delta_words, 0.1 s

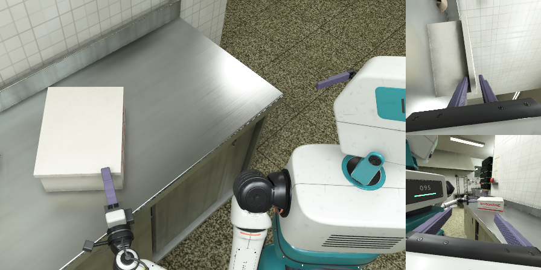R 485 897 820, -92 7 -40, -39 14 91, 128. L -187 1019 583, -31 -5 95, 0 -100 -6, 34. Camera 2042, 7 81 59, 100 -9 0

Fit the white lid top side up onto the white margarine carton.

R right 0 L left 2 up 6 near 13
